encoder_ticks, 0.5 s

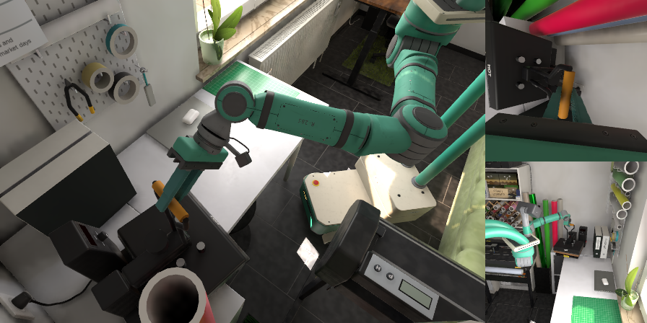R joints -63 97 82 79 120 71 36, 828 397 406, 59 39 -71, 60 39 70, 23. Camera 735 690 985, -13 -55 -83, -99 15 5
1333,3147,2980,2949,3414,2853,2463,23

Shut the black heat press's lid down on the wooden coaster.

1332,3149,2979,2952,3405,2861,2465,48
